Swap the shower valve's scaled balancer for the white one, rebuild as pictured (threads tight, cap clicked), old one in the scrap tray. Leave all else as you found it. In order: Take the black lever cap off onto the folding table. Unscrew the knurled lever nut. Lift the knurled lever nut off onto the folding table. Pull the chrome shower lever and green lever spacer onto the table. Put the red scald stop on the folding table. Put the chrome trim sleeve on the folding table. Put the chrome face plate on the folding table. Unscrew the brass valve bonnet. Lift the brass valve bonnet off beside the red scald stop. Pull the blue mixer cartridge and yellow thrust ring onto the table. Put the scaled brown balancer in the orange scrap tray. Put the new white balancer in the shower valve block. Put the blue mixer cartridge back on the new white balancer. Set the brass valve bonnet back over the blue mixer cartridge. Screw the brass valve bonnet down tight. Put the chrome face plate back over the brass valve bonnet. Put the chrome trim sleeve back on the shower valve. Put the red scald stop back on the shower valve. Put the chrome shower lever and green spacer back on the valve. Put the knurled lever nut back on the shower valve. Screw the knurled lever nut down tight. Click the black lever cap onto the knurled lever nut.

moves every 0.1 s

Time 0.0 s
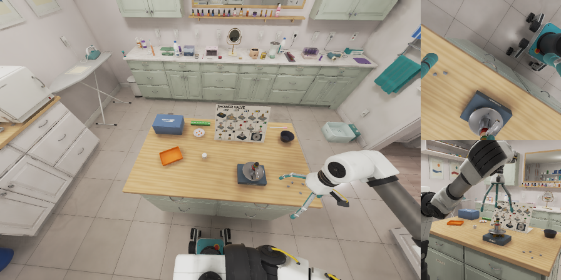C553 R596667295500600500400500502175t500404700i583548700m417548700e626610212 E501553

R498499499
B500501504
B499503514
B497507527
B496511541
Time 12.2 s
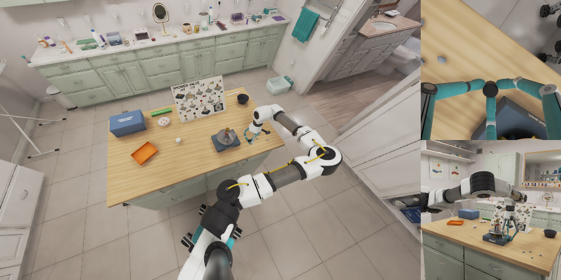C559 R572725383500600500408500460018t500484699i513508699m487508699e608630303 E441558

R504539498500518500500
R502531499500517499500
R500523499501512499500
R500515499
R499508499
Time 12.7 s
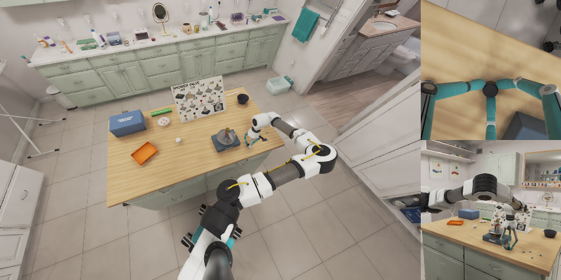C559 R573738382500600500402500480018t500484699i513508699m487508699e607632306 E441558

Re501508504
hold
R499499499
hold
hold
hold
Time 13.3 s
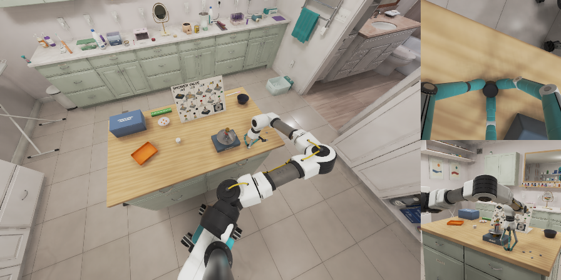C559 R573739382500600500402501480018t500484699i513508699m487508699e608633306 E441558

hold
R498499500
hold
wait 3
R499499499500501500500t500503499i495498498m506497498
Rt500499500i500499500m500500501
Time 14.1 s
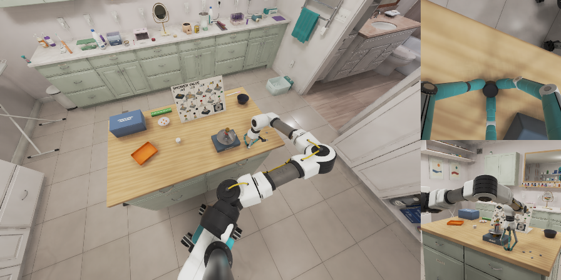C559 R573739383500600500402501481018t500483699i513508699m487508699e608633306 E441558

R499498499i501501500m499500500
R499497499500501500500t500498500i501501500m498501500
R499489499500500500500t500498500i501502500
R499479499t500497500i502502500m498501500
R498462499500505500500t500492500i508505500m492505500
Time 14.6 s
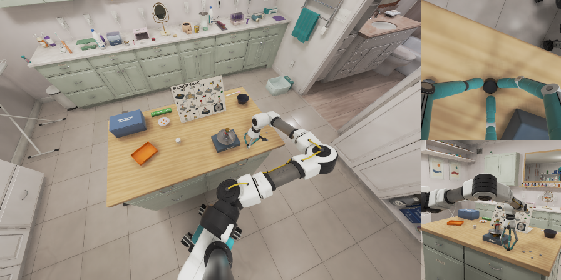C559 R573735382500600500402500481025t500479699i516510699m484509700e608632305 E441558

R496449500500512500500t500490500i510506500m490506500e497484494
R491439501500518500500e495480495
R486436502500520500500i505502500e492479499
R479437503500520500500e489477504
R473440504499520501500m499500500
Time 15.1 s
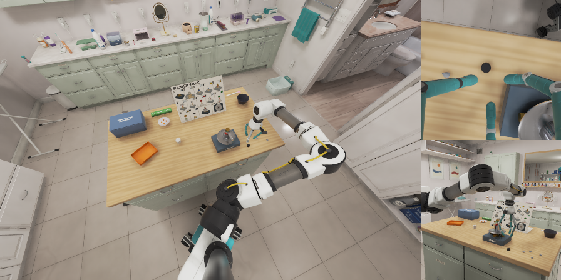C559 R568711384500600501400500506047t500470699i526515699m475515700e605623302 E441558

R465444506499520501500
R459449507500520501500
R452456509500520500500
R447462509500520500500e477481530
R443471510500520500500e475485535
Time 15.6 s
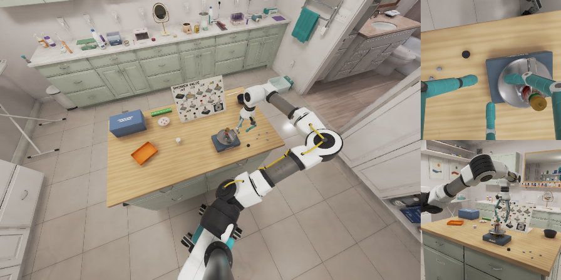C559 R550691387500600500406500535047t500470699i526515699m474515700e598612309 E441558

R441479511500520500500
R444490510500521501500
R451500509500520501500
R466509506500514501500
R481513503
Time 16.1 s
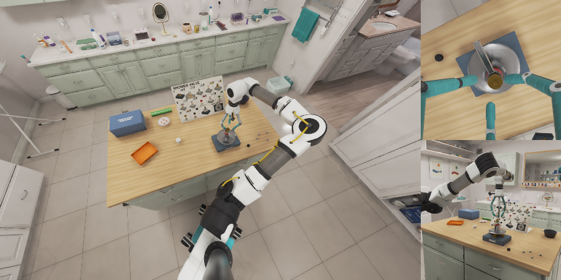C559 R531690392501600500419501558047t500470699i526515699m474515700e588606321 E441558

R492510500
hold
hold
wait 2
R500499499
hold
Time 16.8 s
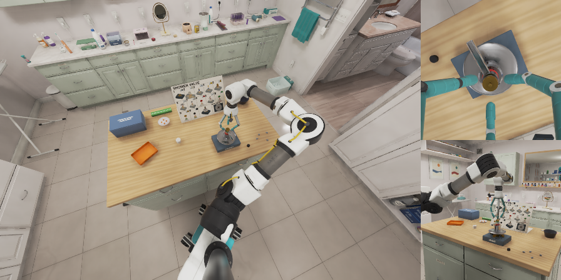C559 R529692392500600500419500559047t500470699i526515699m474515700e587607323 E441558

R501499499
R501499498
R501499498
hold
hold
R500506499t500502500i498499500m503499500
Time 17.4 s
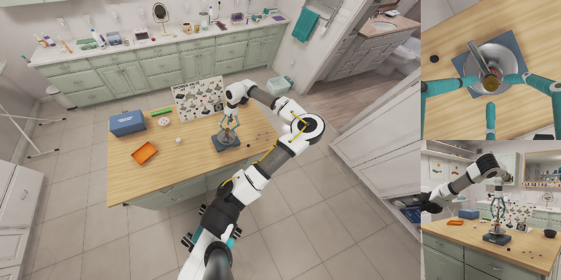C559 R530692392500600500419500559047t500470699i526515699m474515700e587607323 E441558

R501513499t500504500i496498500m505498500
R501517499i496498500
R500515499t500504500i496498500m504497500
R500509499t500504500i496498500m504497500
R499504498t500504500i496498500m504497500
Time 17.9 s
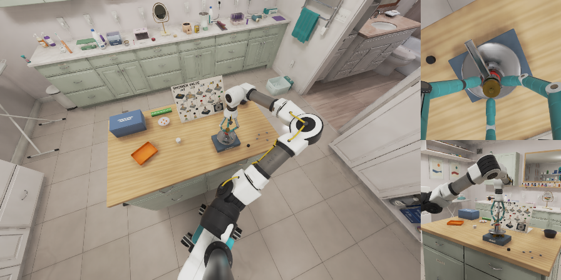C559 R530698392500600500419500558033t500477699i520512699m481511699e587609324 E441558

Rt500504500i496498500m504498500
Rt500504500i496498500m504498500
Rt500504500i496498500m504498500
Rt500504501i496497500m501500500
Rt500501500i498499499m502499499
Rt500507498i490494496m512493496
Rt500513495i481489493m521488492
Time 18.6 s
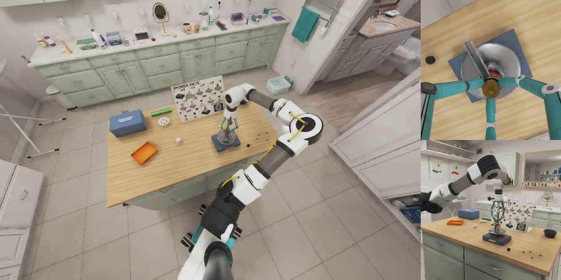C559 R530699392500600500419500558024t500482699i516509699m484509699e587609324 E441558

Ri483490493m518490493
R500499499500495500500
R500499499500491500500i482490493m518490493e503510505
R500499499500487500500
R500498499500485500500
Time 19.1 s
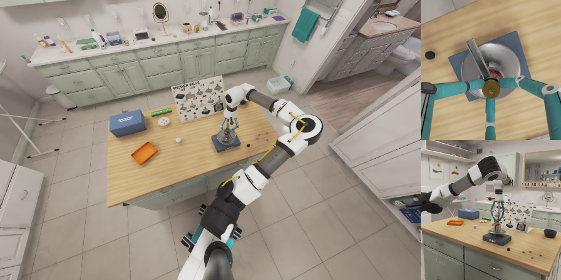C559 R530699392500600500413500550022t500483699i515510699m485508699e588610324 E441558

R500498498500484500500
R500498498500483500500
R500499498500482500500t500512496i483487493m520492493
R500499499500481500500t500513495i483486493m521493492
R500499499500480500500m522493492
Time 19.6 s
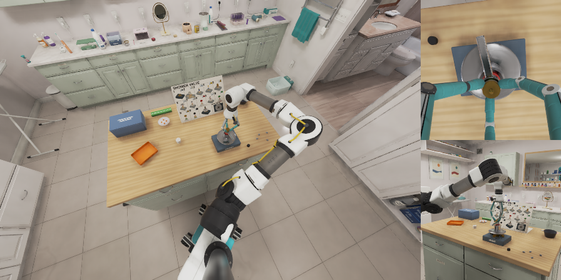C559 R530699392500600500404500527022t500483698i515511699m484508699e589612325 E441558

R500498499500477500500i482485492
R500498498501473500500t500514496i481485492m522491492
R500498498501468500500e505515505
R500499498501461500500i479486491m522490491
R500499498500454500500t500515495
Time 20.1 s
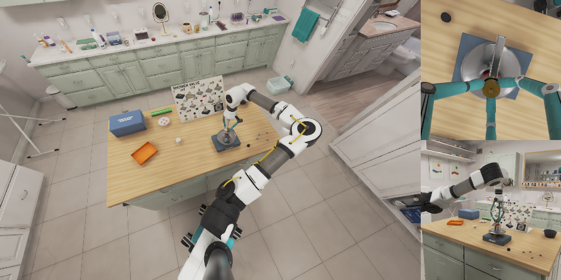C559 R530698392500600500402500483022t500483698i516509699m485509699e591617326 E441558

R500499499500445500500
R500498499500438499500
R500498499500433499500e505521508
R500498498501431499500
R500498498501430500500
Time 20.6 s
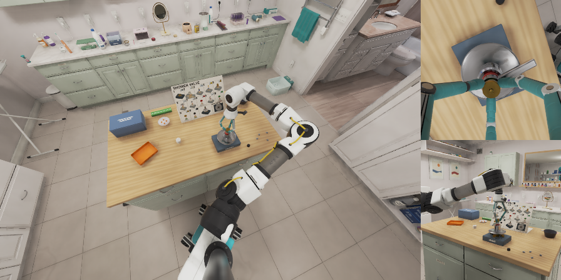C559 R530698392500600500453500412022t500483698i516509699m485509699e593624328 E441558

R500498498500430500500
R500498498500430500500e503518507
R501499499500430500500
R501498498501430500500i478487491m523489491
R501498498501430500500t500516495i477487491
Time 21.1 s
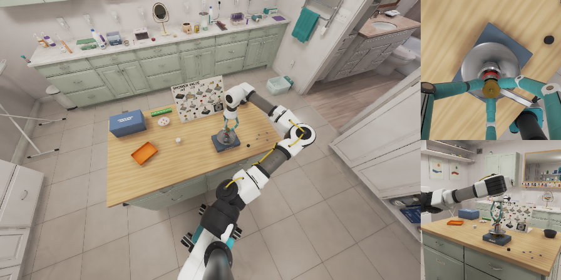C559 R530699392500600500549500413022t500483698i516509699m485509699e595630330 E441558

R500498498501431500500i477486490m524488490e501515505
R500498499500431500500t500517494m525488490
R500498499500430500500i477485490
R500498499501430500500
R500498499501430500500e501511503
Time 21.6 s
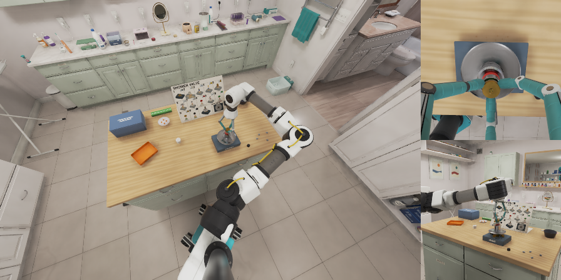C559 R530698392500600500600500494022t500483698i515510699m485508699e595635331 E441558

R500498498501430500500
R500498499500430500500
R500498499500430500500e500511504
R500498499500431500500
R500498498500431500500
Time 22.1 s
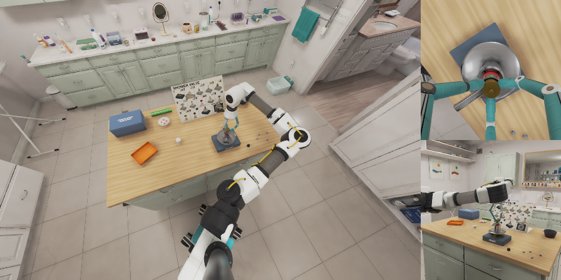C559 R530698392500600500559500581022t500483698i515510699m485508699e596639332 E441558

R500498498501430500500i478484490m525489490
R500498498501430500500e500509503
R500498498501430500500
R500498499500434500500
R499498499500452499500
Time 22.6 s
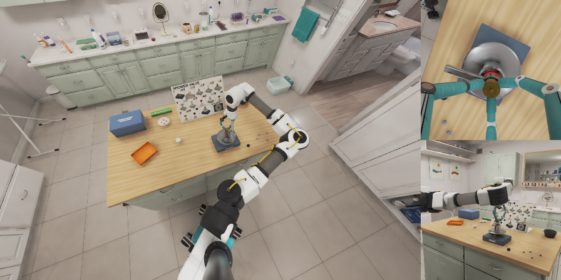C559 R530698392500600500466500594022t500483698i516509699m486509699e596642332 E441558

hold
hold
R500498498500498500500
hold
hold
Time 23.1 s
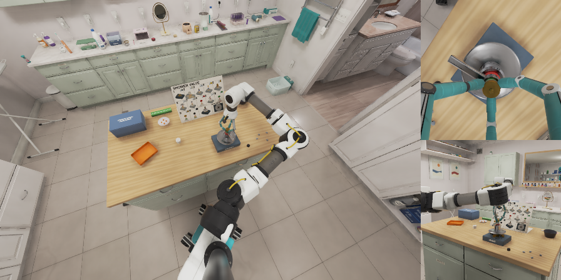C559 R530698392500600500453500588022t500483698i516509699m486509699e595642333 E441558

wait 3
R500497498
Rt500516495m524487490
hold
hold
R500498498500503500500t500508498i488492496m512494496
R500498498500509500500t500501500i500501500m500501500
R500498498500528500500t500499500i501501500m499501500e499501501
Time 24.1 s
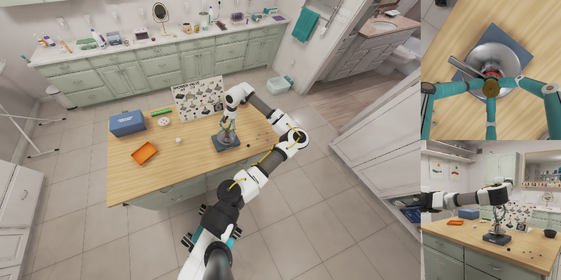C559 R530698391500600500456500590023t500482699i517510699m485509699e595642333 E441558

R500498498500548500500t500499500i501501500m499501500
R499498498500563500500t500498500i501500500m499500500
R499498499500570500500i501501500e499495500
R500499498500571500500
R500499499500572500500
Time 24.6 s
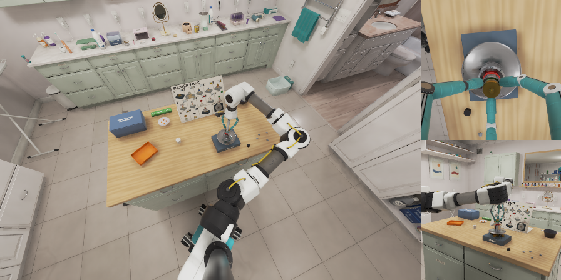C559 R530698391500600500536500593028t500480699i519511700m483511700e595640333 E441558

R500499499500572500500e500493498
R500498499500572500500m498501500
R500498499500572500500t500498500
R500499498500572500500i501500500m497501500e500492497
R500499498500572500500
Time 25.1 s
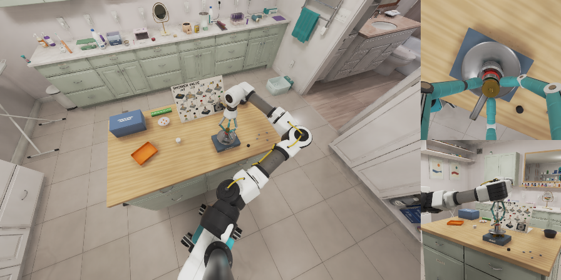C559 R530698392500600500599500517031t500478699i519511700m481511700e595636331 E441558

R500499498500572500500t500499501m499500500
R500498499500572500500e499492498
R500498498500572500500
R500498499501572500500
R500499499500571500500e498489498
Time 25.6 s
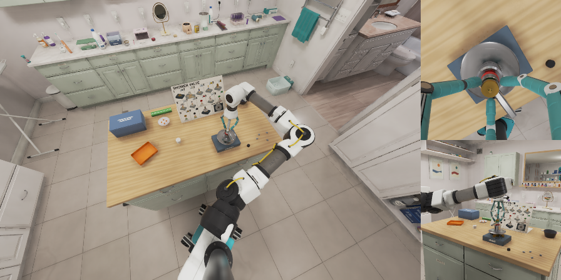C559 R530698391500600500565500424033t500477700i520511700m480511700e595632330 E441558

R499499498500571500500
R499499499500572500500
R500499499500572500500e497487497
R500498499500572500500
R500498498500572500500
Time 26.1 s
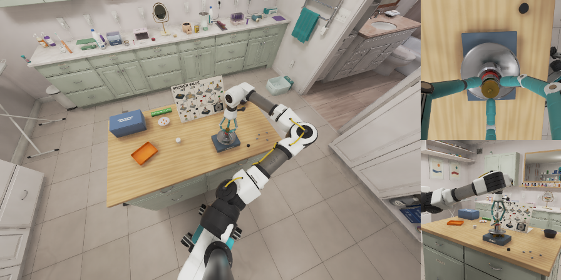C559 R530698392500600500469500405033t500477700i520511700m480511700e594626328 E441558

R500498499500572500500e495485497
R500499498500572500500
R500499499500572500500
R500499499500572500500e493482496
R500498499500572500500
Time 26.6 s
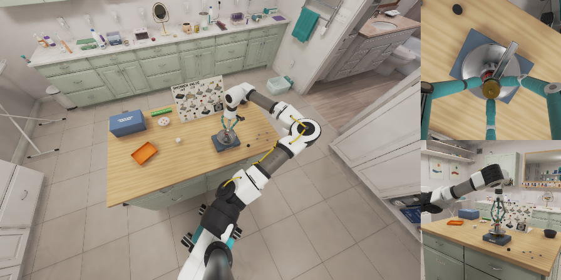C559 R530698392501600500402501479033t500477700i520511700m480511700e591617326 E441558

R499498499500572501500
R500498498500568501500e490481496
R500499498500549500500
hold
R500499499500509500500
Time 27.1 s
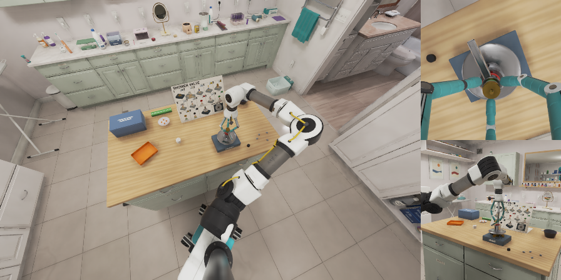C559 R530698391501600500418501557033t500477700i520511700m480511700e588610324 E441558

hold
hold
hold
Rt500506500i495497500m505497500
R500499499500499500500
Rt500506500m505497500
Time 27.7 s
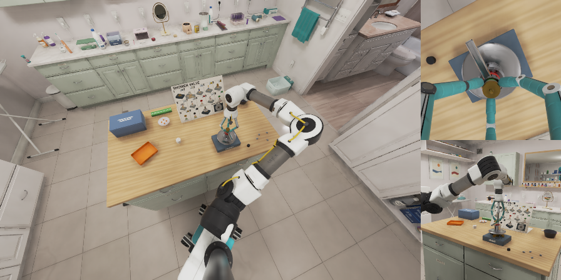C559 R530698392500600500419500559026t500481700i517510700m483510700e588609324 E441558

Rt500503499i496498499m504498499
Rt500509496i488493495m512493495
R499499498501499500500t500515494i480489492m520489492
R499499498501494500500t500516494i478488491m521488491
R500498498501485500500
R500498499500467500500m521488491
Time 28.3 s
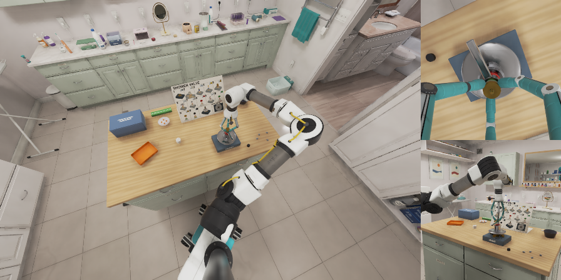C559 R530698392500600501417500555022t500484698i516509699m484509699e588610324 E441558

R500498499500449500500
R500498499500436500500i479487491m522490491e510526509
R500498498500431500500
R500498498500430500500
R500498498500429500500i480485491m523491491
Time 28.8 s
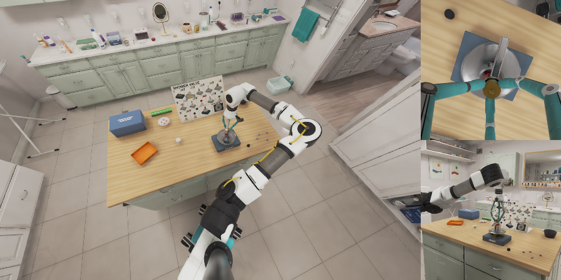C559 R530698392500600500402500482022t500484698i515510699m484508699e592618326 E441558

R500498499501429500500e506523508
R500498498501429499500
R500498498501429499500
R499498498501429499500
R499498498500429500500t500514496i478489492m522490492e503519507
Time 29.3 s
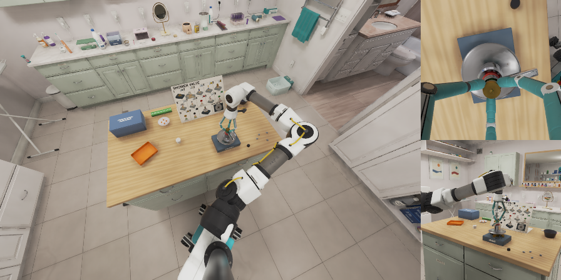C559 R530698392500600500473500404022t500484698i517508699m484509699e594626328 E441558

R500498498500429500500
R500498498500429500500
R500498498501428500500
R500498498501428500500e501514505
R500498498501429500500
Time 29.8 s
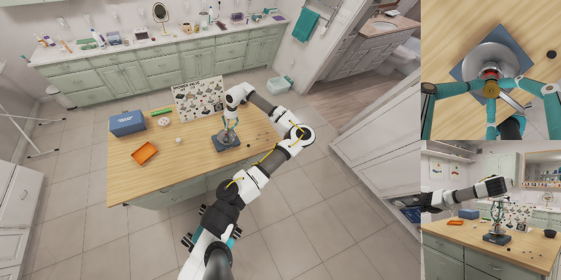C559 R530698391500600500561500420022t500483699i515509699m484510699e595632330 E441558

R500498498501429500500
R501498498501429499500e500513505
R501498498501429500500
R501498498500429499500
R500498499500429500500
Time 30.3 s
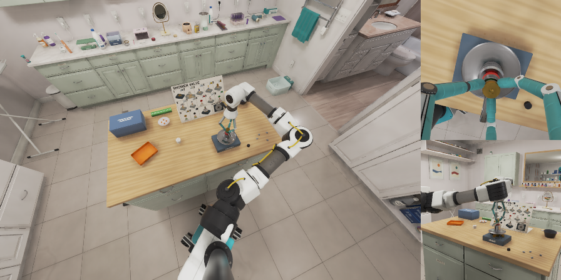C559 R530698391500600500598500520022t500483699i516509699m485509699e596637331 E441558

R500498499500429500500e499511505
R500498499500429500500
R500498499501429500500
R500498498501429500500e500509503
R500498498501429500500
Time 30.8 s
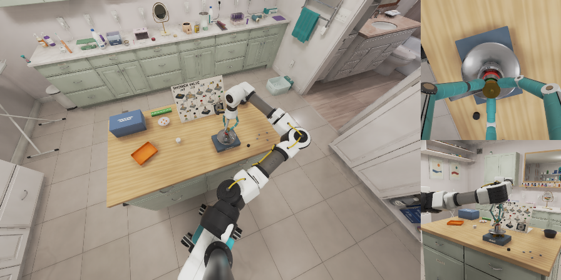C559 R530698392500600500544500590022t500483699i516509699m485509699e596640332 E441558

R500498498500428500500
R500498499500432499500m522489491
R500498499500451499500e499506503
hold
R500498498500491500500
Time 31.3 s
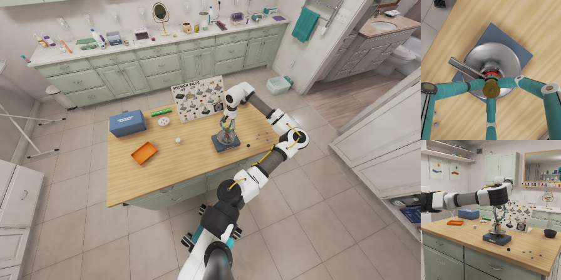C559 R530698392500600500455500589022t500483699i516509699m485509699e595643333 E441558

hold
hold
hold
R500498499500503500500t500507498i489494496m511494496
R500498499500509500500t500501500i500500501m500500501
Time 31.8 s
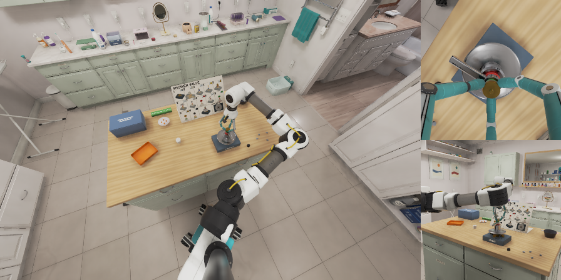C559 R530698391500600500455500589023t500483699i516509699m484510699e595643333 E441558

R499498499500528500500t500499500i501500500m499500500
R499498498500548500500t500498500i501501500m499501500
R500499498500563500500t500498500i501501499m499501499e500496499
R500499498500569500500t500497500i501502500m498501500
R500499499500571500500i501501500m498501500
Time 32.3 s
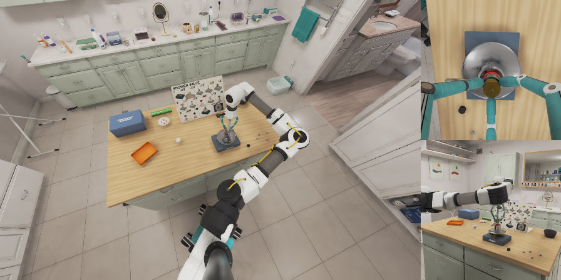C559 R530698392500600500516500599028t500480699i519511700m482511699e595641333 E441558

R500499499500572500500e500494498
R500498499500572500500
R500498498500572500500
R500498498500572500500t500499500e500493498
R500499498500572500500
